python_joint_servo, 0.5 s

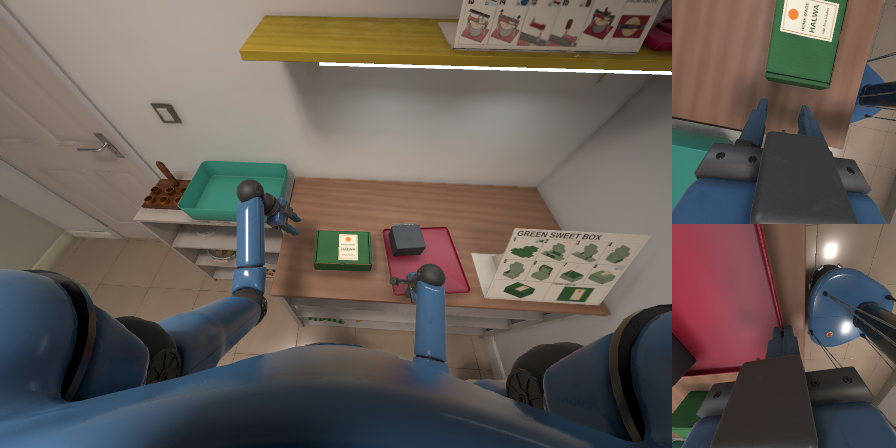R joints 10 -13 105 0 -89 75, 362 -262 877, 6 0 -100, -99 -9 -6, 3. L joints 8 17 96 29 -109 -87, 540 177 1042, 8 -45 -89, -100 -3 -8, 45. Torso joints 821. Base. Camera 96 5 1735, 55 3 -83, 5 -100 0
right.servo_j([0.170, -0.220, 1.828, 0.006, -1.552, 1.310])
right.gripper.move(0.003)
left.servo_j([0.139, 0.302, 1.667, 0.509, -1.909, -1.515])
left.gripper.move(0.045)
torso.move(0.821)
base.move(0.000, 0.000, 0.000)

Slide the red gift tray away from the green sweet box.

right.servo_j([0.182, 0.058, 1.548, 0.009, -1.533, 1.302])
right.gripper.move(0.004)
left.servo_j([0.137, 0.304, 1.663, 0.509, -1.908, -1.514])
